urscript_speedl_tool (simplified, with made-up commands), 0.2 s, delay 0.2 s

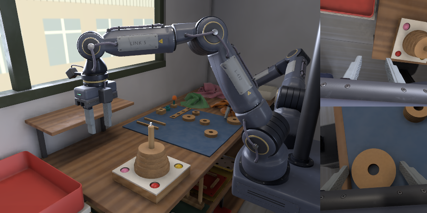R 447 566 1351, -40 82 -41, -72 0 70, 109. L -172 281 632, 1 100 0, 56 0 83, 50. Base. Camera 591, 0 34 94, 100 0 0

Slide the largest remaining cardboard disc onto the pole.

right: speedl(in_tool([0.000, 0.000, 0.000, 0.00, 0.00, 0.00]), a=5)
right: rq_move(54)
left: speedl(in_tool([0.000, 0.000, 0.000, 0.00, 0.00, 0.00]), a=5)
left: rq_move(140)
set_base([0.000, 0.000, 0.00])
